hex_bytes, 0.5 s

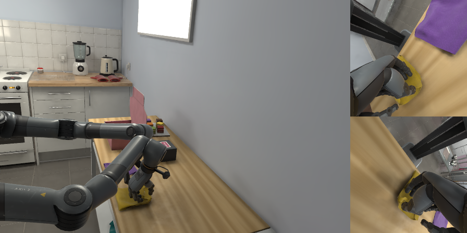R -67 638 861, 26 88 41, -85 41 -33, 27, tips 17 25 124, 25 69 124, 6 69 125, -15 69 121. L -106 636 955, 47 87 -14, 86 -40 32, 27, tips 16 -25 124, 26 -69 125, 6 -69 124, -15 -69 121. Base. Camera 1478, 3 32 95, 100 -9 0

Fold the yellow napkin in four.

7E76D37B58D67EE7C7B247FE7EF7FF8048138018008138017FC8168017EB9257BC7237FD844AF97FF8168008037ED8008007F18017FB7F1801800800800
